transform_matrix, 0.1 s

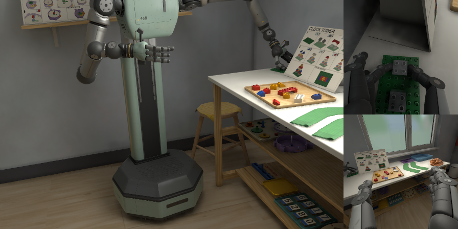R 490 -94 1021, 54 84 -7, 84 -54 -2, 126, tips 0 -75 145, 23 74 147, 0 74 147, -23 74 147. L 260 783 787, 64 6 -77, 4 -100 -5, 30, tips 0 23 143, 23 -78 145, 0 -24 146, -23 -81 144. Base. Camera 1791 -694 1253, -86 39 -34, 44 90 -7
right matrix: 0.059 0.839 0.541 0.490 0.048 -0.544 0.838 -0.094 0.997 -0.023 -0.073 1.021; gripper: 0.126; thumb: 0.000 -0.075 0.145; index: 0.023 0.074 0.147; middle: 0.000 0.074 0.147; ring: -0.023 0.074 0.147
left matrix: 0.767 0.037 0.641 0.260 -0.002 -0.998 0.059 0.783 0.642 -0.046 -0.765 0.787; gripper: 0.030; thumb: 0.000 0.023 0.143; index: 0.023 -0.078 0.145; middle: 0.000 -0.024 0.146; ring: -0.023 -0.081 0.144
base: 0.000 0.000 0.000

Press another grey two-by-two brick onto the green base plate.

right matrix: 0.058 0.839 0.541 0.490 0.047 -0.544 0.838 -0.094 0.997 -0.023 -0.071 1.020
left matrix: 0.766 0.035 0.642 0.259 -0.003 -0.998 0.058 0.777 0.643 -0.046 -0.764 0.796; gripper: 0.040; thumb: 0.000 0.032 0.144; index: 0.023 -0.087 0.140; middle: 0.000 -0.031 0.146; ring: -0.023 -0.089 0.139
